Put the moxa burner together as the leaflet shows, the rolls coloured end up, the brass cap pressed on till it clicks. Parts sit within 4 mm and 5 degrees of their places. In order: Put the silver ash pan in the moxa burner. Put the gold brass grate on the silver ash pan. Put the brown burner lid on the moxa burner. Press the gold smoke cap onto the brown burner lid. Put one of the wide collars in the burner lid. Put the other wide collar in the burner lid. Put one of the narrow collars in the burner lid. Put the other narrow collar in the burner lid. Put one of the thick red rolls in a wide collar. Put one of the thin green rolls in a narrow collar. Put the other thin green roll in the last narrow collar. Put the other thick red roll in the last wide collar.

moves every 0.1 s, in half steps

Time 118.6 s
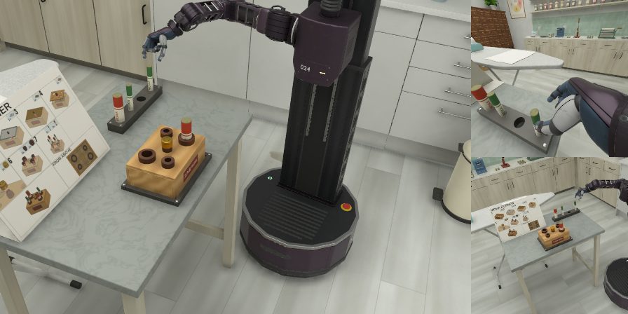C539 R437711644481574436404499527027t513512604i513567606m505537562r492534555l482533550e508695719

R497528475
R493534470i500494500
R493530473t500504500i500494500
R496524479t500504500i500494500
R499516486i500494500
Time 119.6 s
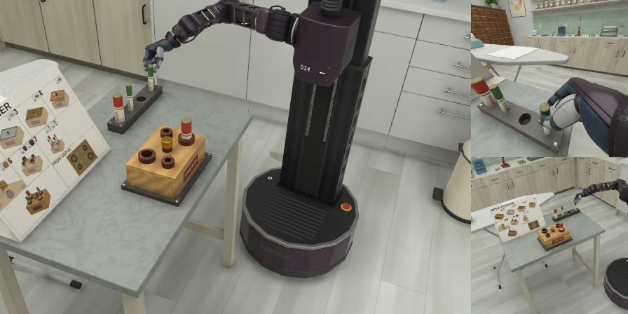C539 R436719638481574436404499527008t513522605i513550607m505537562r492534555l482533550e503695716

Rt501504499i501495498
Rt501509497i502491496m500500498r500500498l500500498
Rt501513496i502488494m500500497l501500498
Rr500500497
R501492498t501513497i502488496m500500497l501500498
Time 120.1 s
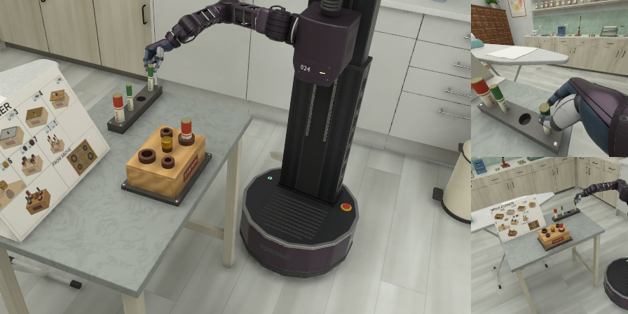C539 R436719638481574436404499527007t513523604i514549605m505537560r492534553l483533548e503695716

R501480498r500500498
R501460494m500500497r500500498l500500498e491494495
R503440488500498500500e485492491
R509424470500494500500i501487495m500500497r500500498l500500498e473484483
R516418444500490500500e454476467
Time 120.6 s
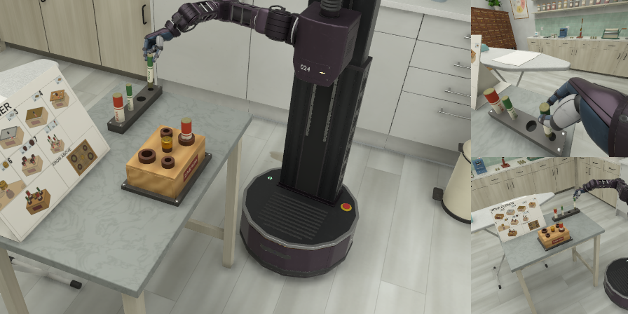C539 R436707636482574435403500526006t513524604i514549606m505537556r492534551l482533546e500693715

R519418423500488500500m500500498r500500498l500500498e441462455
R520420414500486500500m500500498r499501498e440450452
R522428410500486500500e442448446
R525436405500484500500
R527448399500484500500
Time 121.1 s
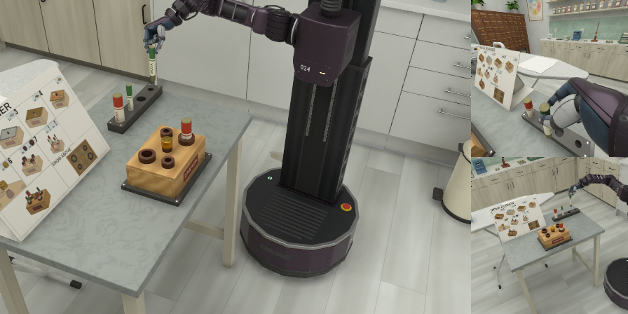C539 R442687612491574434401500513007t513524605i513549606m505537554r491534548l482533544e486682701

R527462395500482500500m500501499r500501499l500501499
R529476391500482500500
R528486388499482502500
R529498387499482502500
R529506387500480500500
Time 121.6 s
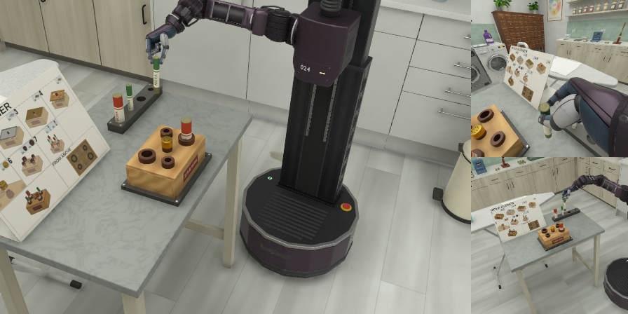C539 R449683585502575433400500497007t513524605i513549606m505538553r491535548l482534543e474677680

R530510389500480500500e478482416
R530514389499482502500e483484417
R529514391497482501500e488486420
R529518391498482499500
R525516405500484500500
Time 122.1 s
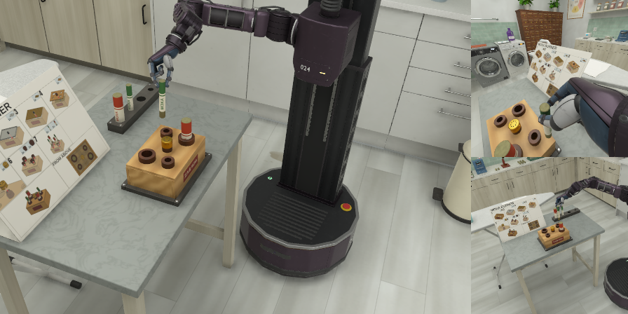C539 R456687557513574435402500480007t513524605i513549606m505538553r491535548l482534543e470673658

R520516428499488502500
R513510456499492502500
R506502483
hold
hold
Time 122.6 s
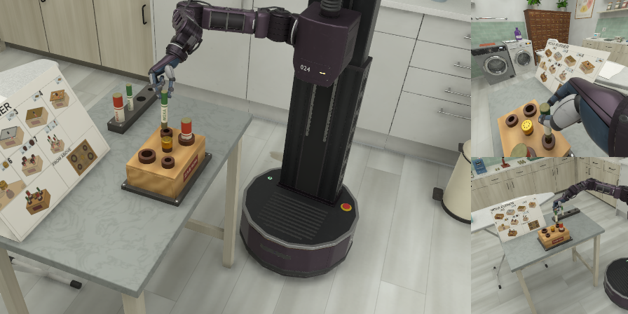C539 R458689549516575435403500476007t513524605i513549606m505538553r491535548l482534543e470673649

hold
R503500499
R502502501499498497500
R502502501501494494500
R501506503502494492500
R503512502
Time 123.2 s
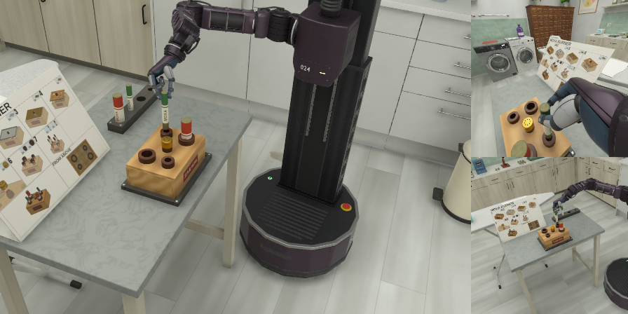C539 R458690549521574436404504473007t513524605i513549606m505538553r491535548l482534543e470673650

R502520501
R502522501
R502526501
R504532500
R504540500t502513496i502488496r500501499l500501500
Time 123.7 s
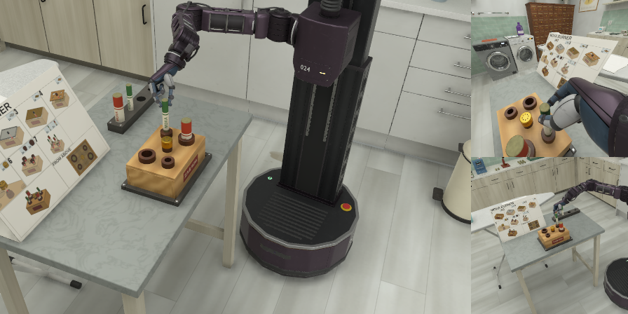C539 R458697549521574436404504473007t513524605i513549606m505538553r491535547l482534543e470675651

R503544499
R503544499
R502542501
R502536501
R502526501
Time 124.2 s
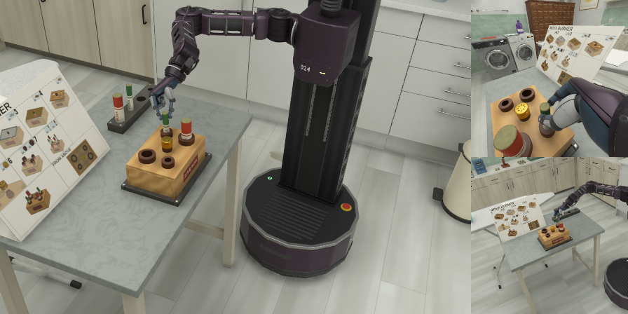C539 R458707549521574437404504473007t513524604i513550606m505538553r492536547l482535543e469679651

R503516499
hold
hold
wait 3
R503500502
hold
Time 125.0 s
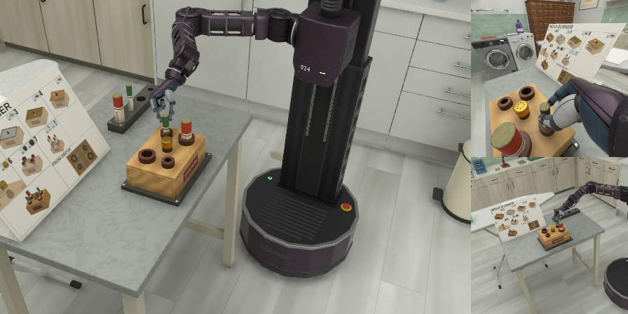C539 R458709549521574436404504473007t514524604i513550606m505538553r492536547l482535543e469680652

hold
hold
R502496501t501509498i502490497
R502494501t500503499i500497499
R503492499t500499500i500501500
R503492499t500497500i499503500
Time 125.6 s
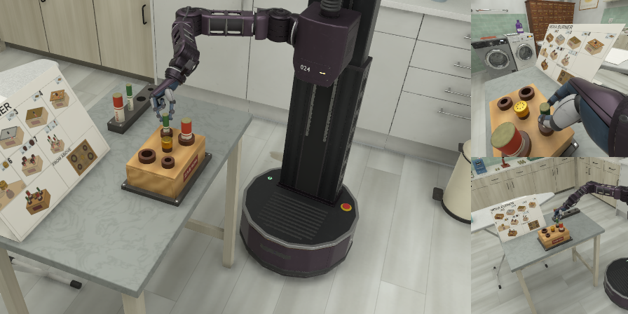C539 R458708550521574436404504473008t513523604i513550606m505538553r492536547l482535543e469680652

R500484507t500495500i499505500
R497476517t500484500i500519499m500498503r500499504l501498502
R488462539499504502500t500488500i500515499m500497504r500499503l500499502
R476454558499510502500t499494500m500499504r500498506l500498505
R463456580499516502500i500502500m500500505r500500503l500499504
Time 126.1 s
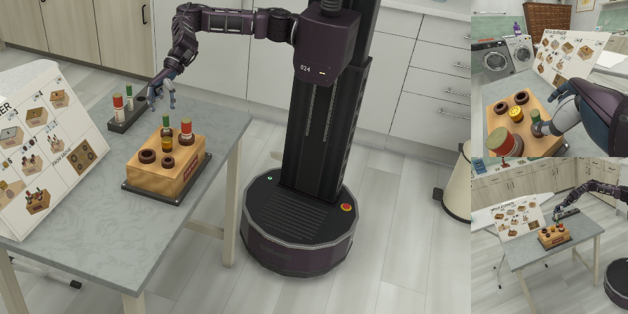C539 R456702556518574435403503476028t513510605i513567605m505536556r492535550l482534545e470678658

R454466591499520502500m500500505r500500503l500500502
R448476600497522501500t500501500m500500505r500500502l501500501
R447484601499522502500l501500501
R447496601499522502500r500500502
R447504599499522502500r500500501l500500502
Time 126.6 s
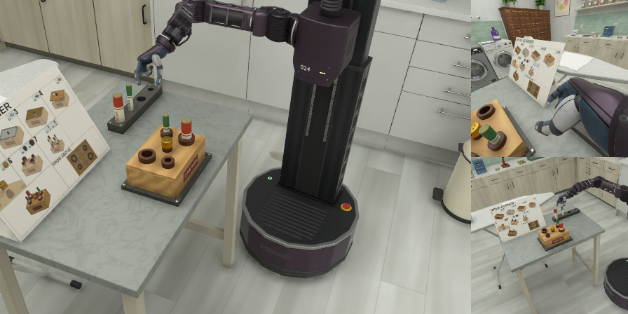C539 R442696581505573432400502494027t513512604i513567606m505536562r492534554l482533549e473678678

R447518599499522502500
R449532595499522502500r500499501
R451546592499522502500e531510564
R454552587499520502500
R461550575501516503500
